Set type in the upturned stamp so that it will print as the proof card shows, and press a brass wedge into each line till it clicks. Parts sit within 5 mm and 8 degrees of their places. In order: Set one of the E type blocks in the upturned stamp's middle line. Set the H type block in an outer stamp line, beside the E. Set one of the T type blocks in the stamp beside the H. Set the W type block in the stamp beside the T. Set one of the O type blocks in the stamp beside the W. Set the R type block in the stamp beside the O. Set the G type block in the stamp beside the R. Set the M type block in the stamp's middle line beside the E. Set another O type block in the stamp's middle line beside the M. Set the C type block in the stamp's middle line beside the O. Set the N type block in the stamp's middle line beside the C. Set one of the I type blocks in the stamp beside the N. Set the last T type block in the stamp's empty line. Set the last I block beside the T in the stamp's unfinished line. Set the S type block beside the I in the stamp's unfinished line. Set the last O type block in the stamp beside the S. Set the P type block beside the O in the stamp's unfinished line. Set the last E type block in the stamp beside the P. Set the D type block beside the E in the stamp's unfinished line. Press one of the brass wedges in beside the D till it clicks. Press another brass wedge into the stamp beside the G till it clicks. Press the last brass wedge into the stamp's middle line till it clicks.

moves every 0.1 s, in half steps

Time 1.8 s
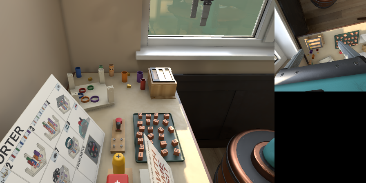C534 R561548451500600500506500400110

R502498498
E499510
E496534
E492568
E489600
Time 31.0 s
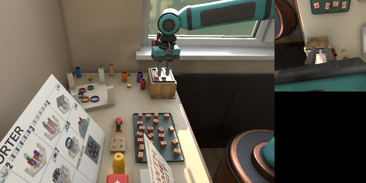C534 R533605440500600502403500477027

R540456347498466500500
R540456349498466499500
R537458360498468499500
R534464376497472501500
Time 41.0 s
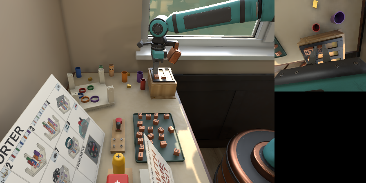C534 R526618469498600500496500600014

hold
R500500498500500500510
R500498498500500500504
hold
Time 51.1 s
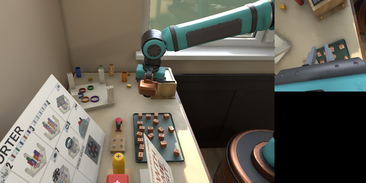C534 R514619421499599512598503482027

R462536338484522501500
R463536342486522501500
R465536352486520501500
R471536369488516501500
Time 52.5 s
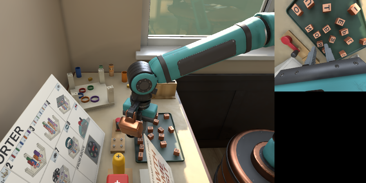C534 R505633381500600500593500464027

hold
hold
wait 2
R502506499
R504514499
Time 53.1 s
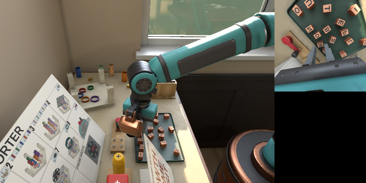C534 R505633382500600500593500464027

R504520499
R502522499
R503518501
R503514501
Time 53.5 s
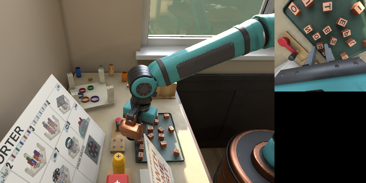C534 R505637381500600500593500464027

R503508501
R500502500498500501473
R500500500
hold
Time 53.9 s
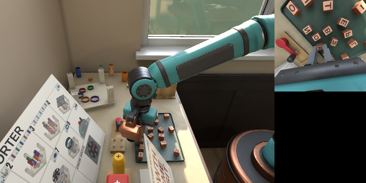C534 R505638381500600500593500464019

hold
R503494501
R503472501
R502448506500504500500
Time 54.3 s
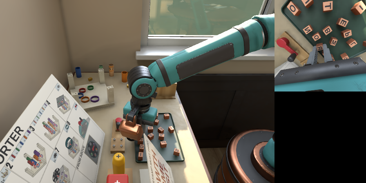C534 R505637381500600500593500464019

R508432533500528500500
R517434566500554500500
R525442605500586500500
R531450629500606500500
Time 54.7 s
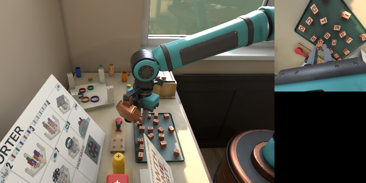C534 R508626393500600499577500436019

R533454641502618499500
R536456645503620500500
R536458646503622500500
R535456648503622499500
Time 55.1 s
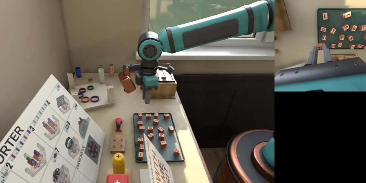C534 R513619416500600499518499402019

R535456649502624501500
R536456648502624500500
R536458648502624500500
R537462647502622499500
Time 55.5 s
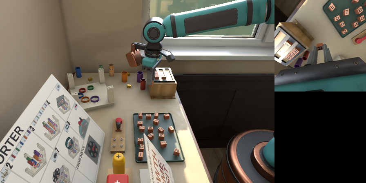C534 R518612441500600499450499414019

R536472649502622499500
R536480646502622499500
R534490636501614499500
R530500621501602498500
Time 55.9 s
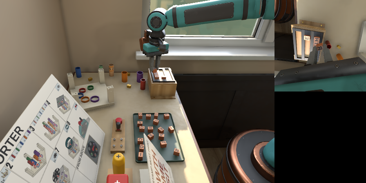C534 R524609464500600499407499464019

R523512593503578499500
R516522563502554499500
R508520534502530498500
hold
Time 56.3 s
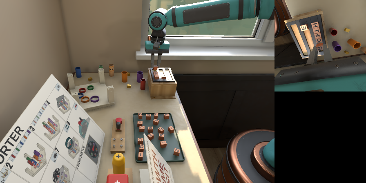C534 R526613475500600500400500494019

hold
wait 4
R502496496
hold
hold
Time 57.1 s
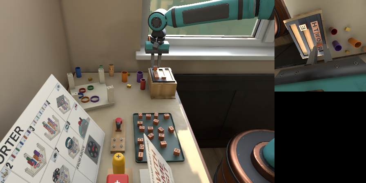C534 R526613475500600500400500495019

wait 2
R502502496
R502508496
R502516496
R502520498
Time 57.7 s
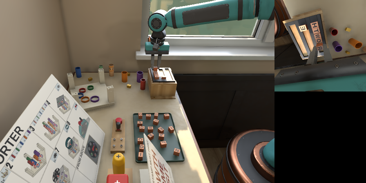C534 R526614474501600500400501495019

R502518498
R502514498
R504508498
R504504498
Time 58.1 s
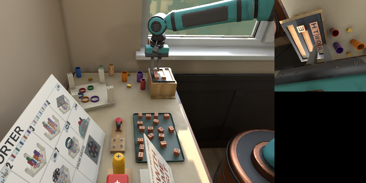C534 R526617474501600500400501495019

R504504496
R502502494
R502502494
R500500496502500500510
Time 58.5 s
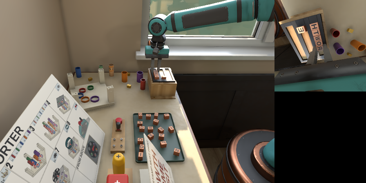C534 R527618474500600500400500495019

R500498498502500502505
hold
R502496498500500500500
R502494498
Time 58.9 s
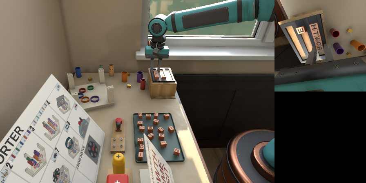C534 R527618474500600501400500495024

R502476498
R502454492500496500500
R500444452500472502500
R497452404500444500503
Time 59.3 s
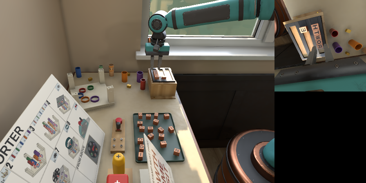C534 R527613472500600500400500492024

R492478359500418500500
R492504338500406500500
R492526334498402499500
R492540336498404499500
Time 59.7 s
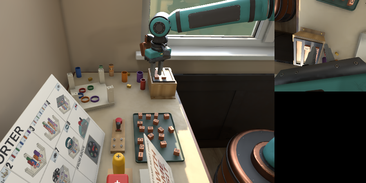C534 R525611452500600501412501452027

R492556340498406499500
R493566346497410500500
R494572361499418501500
R495570378498428501500
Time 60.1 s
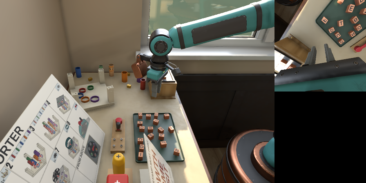C534 R523622423500600501454501411027

R496564410498448501500
R498556441498466501500
R501536470498482501500
R501518487
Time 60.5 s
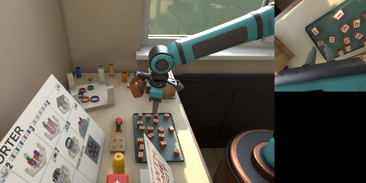C534 R523631412500600501476501403027

hold
hold
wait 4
R502498502
hold
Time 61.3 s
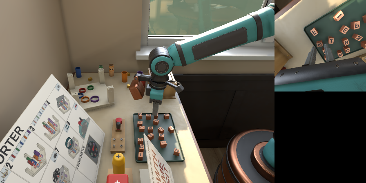C534 R523633411500600500479500402027

hold
hold
R500504500
R502512500
R502520500
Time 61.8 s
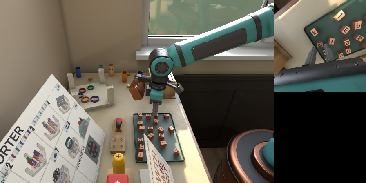C534 R523634411500600500479500402027

R502522500
R502518500
R502514500
R502508500
